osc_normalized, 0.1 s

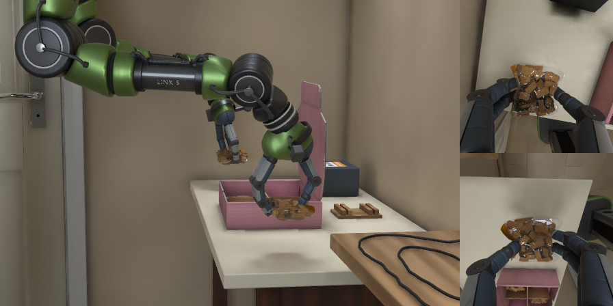R 441 -339 96, 2 12 -99, -99 12 0, 46, tips 0 -32 146, 12 31 147, -12 31 147. L 570 255 95, 24 -4 -97, -12 -99 1, 45, tips 0 31 146, 12 -30 147, -12 -32 147. Base. Camera -86 -1463 366, 35 93 -14, 94 -35 1

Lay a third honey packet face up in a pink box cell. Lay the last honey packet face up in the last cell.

[0.022, 0.134, 0.018, -0.005, -0.014, 0.179, 0.32, 0.000, 0.000, 0.000, 0.000, 0.000, 0.000, 0.000, 0.000, 0.000, -0.002, -0.127, 0.022, 0.006, -0.026, -0.024, 0.34, 0.000, 0.000, 0.000, 0.000, 0.000, 0.000, 0.000, 0.000, 0.000, 0.000, 0.000, 0.000]
